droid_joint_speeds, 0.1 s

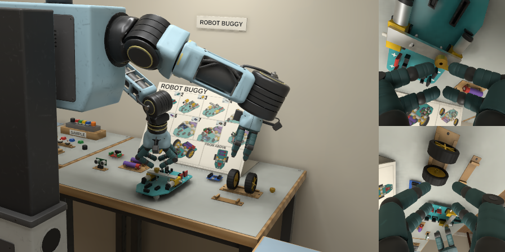R joints 37 62 -43 93 -98 88 1, 450 -335 131, -8 23 -97, -94 -34 0, 30, tips 19 -23 130, 19 23 131, -19 23 131, -19 -23 131. L joints 82 -12 -119 83 -108 71 -140, 366 -92 61, 22 11 -97, -45 89 0, 16, tips 19 15 109, 19 -17 109, -19 -10 106, -19 9 107. Torso joints 780. Base. Camera -739 -737 534, 87 42 -25, 45 -89 4

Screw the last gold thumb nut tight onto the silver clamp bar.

[0.00, 0.00, 0.00, 0.00, 0.00, 0.00, 0.00, 0.73, 0.000, 0.000, 0.000, 0.000, 0.000, 0.000, 0.000, 0.000, 0.000, 0.000, 0.000, 0.000, -0.22, -0.09, 0.21, -0.42, 0.33, 0.41, 1.64, 0.87, 0.000, 0.000, 0.000, 0.000, 0.000, 0.000, 0.000, 0.000, 0.000, 0.000, 0.000, 0.000, 0.000, 0.000, 0.000, 0.00]
